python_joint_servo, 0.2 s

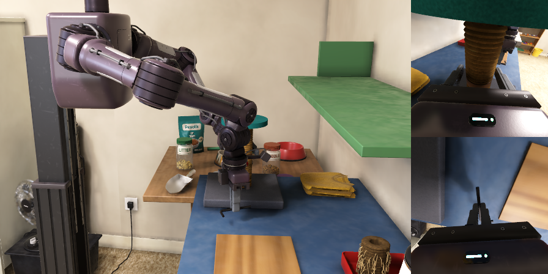R joints 76 40 -100 92 -68 -11 122, 478 -177 58, 2 4 -100, 31 -95 -3, 6. L joints 68 52 -117 96 23 23 65, 507 45 147, 35 -91 -20, -93 -36 0, 73. Torso joints 848. Base. Camera 468 -1263 556, -7 96 -26, 100 7 0
right.servo_j([1.329, 0.704, -1.750, 1.601, -1.189, -0.188, 2.123])
right.gripper.move(0.006)
left.servo_j([1.181, 0.901, -2.051, 1.668, 0.401, 0.396, 1.134])
left.gripper.move(0.073)
torso.move(0.848)
base.move(0.000, 0.000, 0.000)

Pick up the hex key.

right.servo_j([1.366, 0.841, -1.667, 1.742, -1.151, -0.118, 2.184])
right.gripper.move(0.000)
left.servo_j([1.183, 0.905, -2.051, 1.672, 0.399, 0.397, 1.136])
left.gripper.move(0.085)
torso.move(0.846)
